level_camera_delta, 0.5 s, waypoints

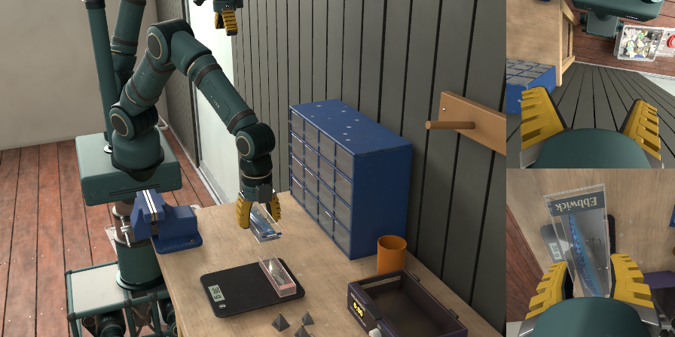R -14 647 1116, 0 100 0, 94 0 33, 49. L -98 332 1742, 0 100 0, -33 0 94, 87. Camera 823, -2 42 91, 100 4 0

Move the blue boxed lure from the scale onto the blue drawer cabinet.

R598363596500500500490 L500500500500500500501
